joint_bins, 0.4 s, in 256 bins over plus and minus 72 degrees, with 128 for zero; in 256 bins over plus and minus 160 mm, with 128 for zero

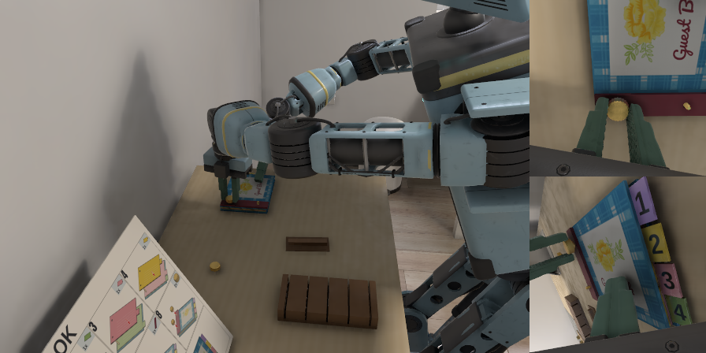R joints 84 51 -87 87 -48 40 8, 521 -163 828, 12 82 -57, -7 -56 -82, 0. L joints 103 -7 -99 47 -92 78 -46, 572 -46 839, 0 0 -100, -98 19 0, 21. Torso joints 439. Base. Camera 270 978 1537, 17 -84 -52, -98 -19 -2

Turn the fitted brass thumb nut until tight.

128 128 128 128 128 128 128 0 128 128 127 129 128 128 46 0 128 128 128 128
